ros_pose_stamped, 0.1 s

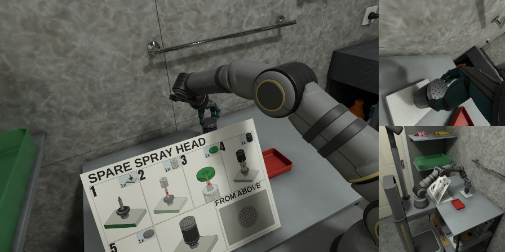R 633 42 129, 0 0 -100, 40 -92 0, 45, tips 13 12 105, 18 70 105, 3 70 105. Base. Camera 9 337 575, 79 -28 -55, -39 -91 -10
pose: {position: {x: 0.6332, y: 0.0416, z: 0.1294}, orientation: {x: 0.979, y: 0.203, z: -0.001, w: 0.001}}
gripper: {position: 0.0450}
thumb: {thumb_x: 0.0135, thumb_y: 0.0119, thumb_z: 0.1045}
index: {index_x: 0.0181, index_y: 0.0696, index_z: 0.1054}
middle: {middle_x: 0.0030, middle_y: 0.0695, middle_z: 0.1049}
base: {forward: 0.0000, left: 0.0000, turn_left: 0.000}

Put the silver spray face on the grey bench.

pose: {position: {x: 0.6321, y: 0.0418, z: 0.1299}, orientation: {x: 0.918, y: 0.398, z: -0.001, w: 0.001}}
gripper: {position: 0.0300}
thumb: {thumb_x: 0.0155, thumb_y: 0.0469, thumb_z: 0.0935}
index: {index_x: 0.0171, index_y: 0.0446, index_z: 0.1004}
middle: {middle_x: 0.0037, middle_y: 0.0548, middle_z: 0.1014}
base: {forward: -0.0001, left: 0.0000, turn_left: 0.000}
